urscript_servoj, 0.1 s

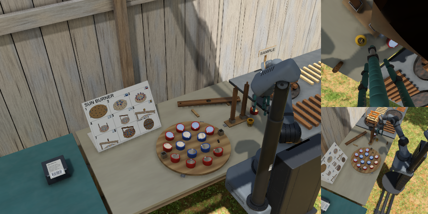R joints 67 -38 44 79 -18 67 -135, 500 -358 95, -1 1 -100, 100 -5 -1, 64. Torso joints 749. Base. Camera -665 893 1409, 71 -35 -62, -47 -88 -4
servoj([1.1738, -0.6579, 0.7648, 1.3875, -0.3152, 1.1740, -2.3620])
rq_move(128)
set_torso([0.749])
set_base([0.000, 0.000, 0.0000])

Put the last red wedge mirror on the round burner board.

servoj([1.0838, -0.5192, 0.8900, 1.1695, -0.3569, 1.2787, -2.3055])
